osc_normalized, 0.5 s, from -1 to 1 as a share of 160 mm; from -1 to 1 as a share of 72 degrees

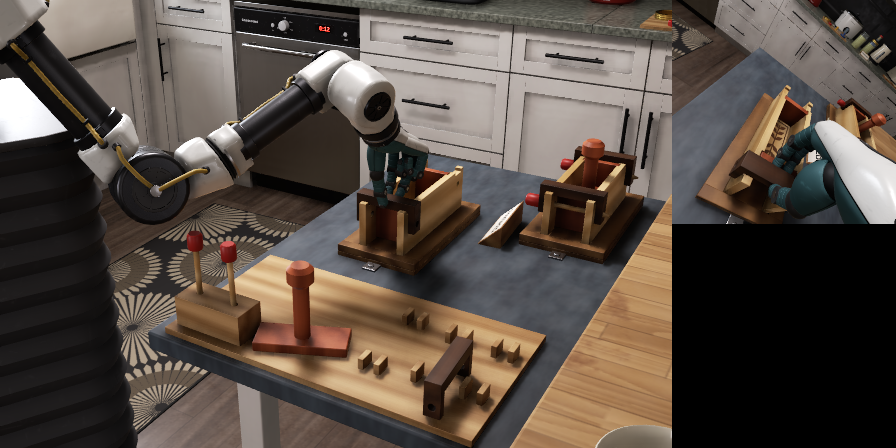R 553 -257 107, 0 2 -100, 89 45 1, 17, tips 15 29 125, 24 60 125, 6 62 125, -10 42 56, -22 42 51. Base. Camera -92 -1276 638, 43 79 -43, 88 -48 -1

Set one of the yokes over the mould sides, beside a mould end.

[-0.003, -0.002, -0.011, 0.000, 0.000, 0.000, 0.34, -0.016, -0.164, 0.035, 0.011, 0.130, 0.022, 0.003, 0.091, 0.015, 0.004, -0.001, 0.003, -0.002, -0.006, 0.007, 0.000, 0.000, 0.000]
